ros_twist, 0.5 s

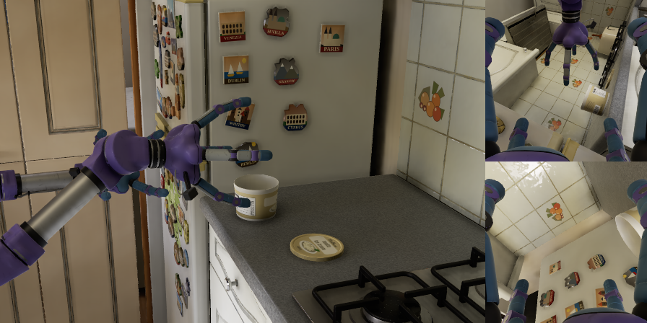R 788 -385 1152, 98 -18 -10, 15 96 -24, 195, tips 0 -110 179, 109 0 179, 0 109 179, -109 0 179. L 654 -63 1054, 7 -92 39, -79 -29 -53, 195, tips 0 110 179, 110 0 179, 0 -110 179, -110 0 179. Camera 161 -1419 1545, 49 81 -32, 86 -52 0

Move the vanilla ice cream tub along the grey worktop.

right_twist: {linear: {x: 0.113, y: 0.091, z: -0.020}, angular: {x: -0.33, y: 0.98, z: 0.22}}
right_gripper: {position: 0.195}
right_thumb: {thumb_x: 0.000, thumb_y: 0.000, thumb_z: 0.000}
right_index: {index_x: 0.000, index_y: 0.000, index_z: 0.000}
right_middle: {middle_x: 0.000, middle_y: 0.000, middle_z: 0.000}
right_ring: {ring_x: 0.000, ring_y: 0.000, ring_z: 0.000}
left_twist: {linear: {x: 0.015, y: -0.117, z: 0.053}, angular: {x: 0.03, y: -0.17, z: -0.20}}
left_gripper: {position: 0.195}
left_thumb: {thumb_x: 0.000, thumb_y: 0.000, thumb_z: 0.000}
left_index: {index_x: 0.000, index_y: 0.000, index_z: 0.000}
left_middle: {middle_x: 0.000, middle_y: 0.000, middle_z: 0.000}
left_ring: {ring_x: 0.000, ring_y: 0.000, ring_z: 0.000}
